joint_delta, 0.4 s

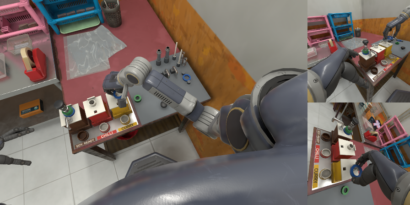R joints 23 23 -58 100 24 -72 -16, 454 8 186, 12 -4 -99, 58 81 3, 41, tips 15 13 125, 24 69 125, 6 70 125, -10 42 59, -22 41 53. L joints 96 23 -45 80 79 -102 -50, 350 373 192, 4 -61 -79, -92 28 -26, 96, tips 15 12 123, 21 -106 124, 4 -106 125, -13 -107 122, -28 -104 102. Torso joints 698. Base. Head -22 64. Camera 90 -22 763, 40 -16 -90, -37 -93 0

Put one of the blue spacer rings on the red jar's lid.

R338634509352616581458485t500508500i499495499m500496499r500500500l500500500 L501500500500500499500500 B500500500
